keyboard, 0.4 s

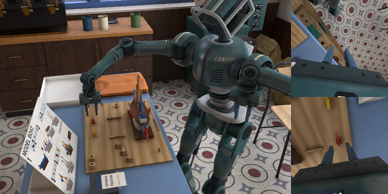R -303 873 1338, 0 100 -1, -98 0 -19, 38. L 375 655 965, 1 100 1, 83 0 -56, 32. Base. Camera 1809, -1 50 87, 100 1 0

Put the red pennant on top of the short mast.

R> d1 f20
